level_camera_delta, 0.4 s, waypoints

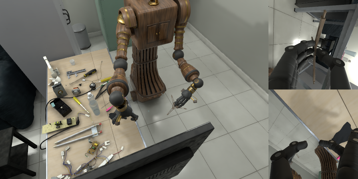R -70 874 467, 20 98 2, -94 18 30, 26, tips 0 -23 129, 23 97 134, 0 21 131, -23 102 129. L 286 1078 694, -69 57 -45, -47 -82 -31, 1, tips 0 13 144, 23 -4 145, 0 -6 146, -23 -4 145. Camera 1731, -3 78 62, 100 4 0

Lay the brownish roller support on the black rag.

R596529520515514495501t500500500i500505495m500500500r500500500 L500500500494502502499t500481491i500509496m500512494r500509495
